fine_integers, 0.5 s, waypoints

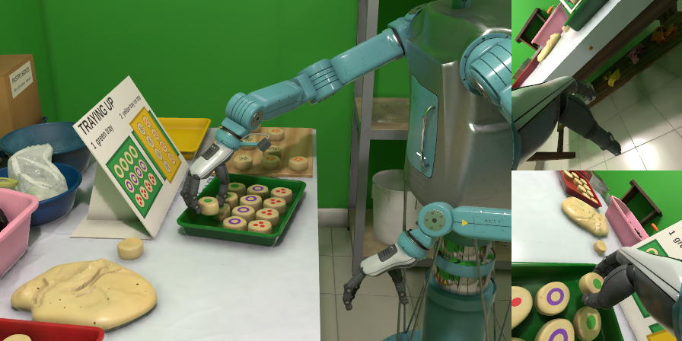R 625 69 846, 0 0 -100, 90 44 0, 40, tips 15 19 124, 21 74 125, 4 74 125. L 275 240 695, 0 0 -100, -100 0 0, 96, tips 15 12 123, 21 -106 124, 4 -106 125. Base. Camera 560 1309 1449, -3 -92 -39, -100 4 -1
62477,6895,84630,16597,26648,17,3983,1545,1907,12444,2145,7381,12506,417,7400,12529,27508,24013,69543,-22215,22211,11,9600,1518,1196,12311,2121,-10564,12425,412,-10617,12530,0,0,0

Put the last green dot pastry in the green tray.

62385,6870,80330,16592,26651,17,2513,1612,2769,12329,2129,6844,12419,414,7168,12413,27509,24016,69538,-22215,22211,12,9600,1517,1196,12311,2121,-10563,12425,412,-10616,12531,16,4,-3
